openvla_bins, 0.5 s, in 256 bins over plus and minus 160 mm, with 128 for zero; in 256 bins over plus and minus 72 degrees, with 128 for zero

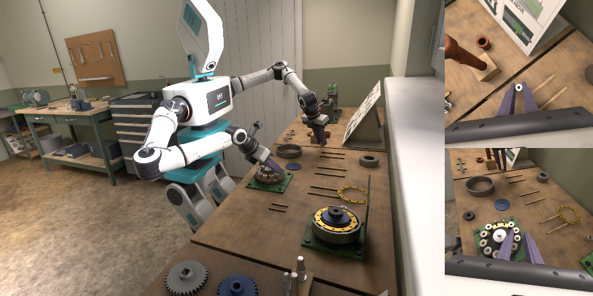R 217 85 1039, 66 50 55, 48 28 -83, 27. L 507 -30 1333, 43 75 50, 51 26 -82, 19. Base. Camera 1363, -12 -92 -36

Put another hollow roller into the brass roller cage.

186 142 56 126 153 154 75 64 124 68 133 170 145 0 128 128 128
